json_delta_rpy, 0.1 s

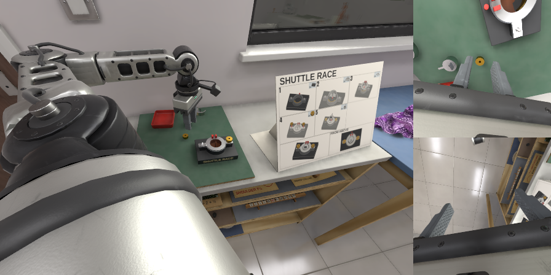R 318 -125 372, 0 0 -100, 0 100 0, 110. L 288 451 98, 0 0 -100, -83 -55 -1, 33. Base. Head 55 45. Camera 87 67 448, 41 58 -70, 82 -58 0

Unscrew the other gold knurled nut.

{"left": {"position": {"x": 6.2, "y": -9.5, "z": 0.9}, "rotation": {"roll": 0.0, "pitch": -0.1, "yaw": -10.7}}}
